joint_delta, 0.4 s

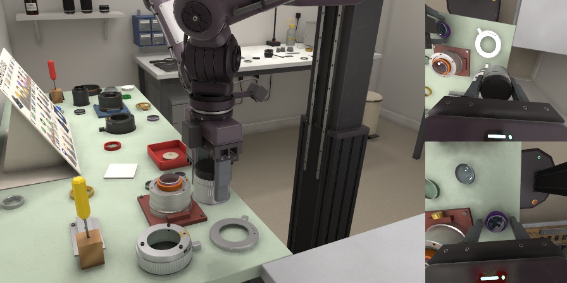R joints 61 -6 -121 75 -57 -22 83, 296 72 13, 1 0 -100, -100 1 -1, 62. L joints 67 63 -94 109 -70 -18 137, 389 277 157, 0 0 -100, -6 100 0, 58. Torso joints 917. Base. Camera 611 774 471, -38 -84 -40, -91 41 1

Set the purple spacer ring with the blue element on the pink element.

R501500501500499501500479 L500500500500500500500482 B500500500
